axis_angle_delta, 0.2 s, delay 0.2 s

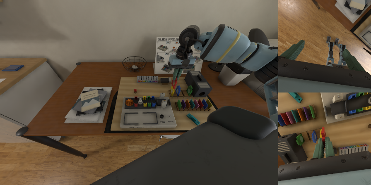R 479 -396 188, -4 0 -100, 40 92 -1, 7. L 398 304 399, 0 0 -100, 0 -100 0, 110. Base. Head -24 47. Camera 181 -33 518, 62 -28 -73, -41 -91 0

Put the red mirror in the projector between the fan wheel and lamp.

right position: 1.3 11.5 0.4; rotation: 0.54 0.84 -0.03 2.7; gripper: 0.5
left position: 0.0 0.0 0.1; rotation: -0.20 -0.98 -0.07 0.2
base: 0.0 0.0 0.0
